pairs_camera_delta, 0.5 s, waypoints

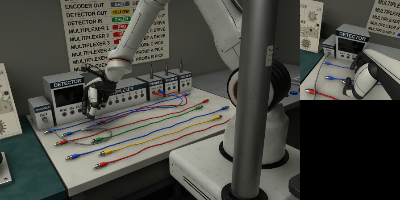R -260 69 1114, -31 94 14, -42 -26 87, 20, tips 24 38 155, 24 96 156, 9 62 105, -14 57 93, -31 56 84. Base. Camera 482, -4 -94 -34

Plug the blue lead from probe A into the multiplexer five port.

position x=-40 y=+25 z=-27 rotation rx=+0.8 ry=-9.2 rz=-2.2 grip=+1 thumb thumb_x=+0 thumb_y=+0 thumb_z=+0 index index_x=+0 index_y=+0 index_z=+0 middle middle_x=+0 middle_y=+0 middle_z=+0 ring ring_x=+0 ring_y=+1 ring_z=-1 little little_x=+0 little_y=+0 little_z=+0 | base forward=+0 left=+0 turn_left=+0.0
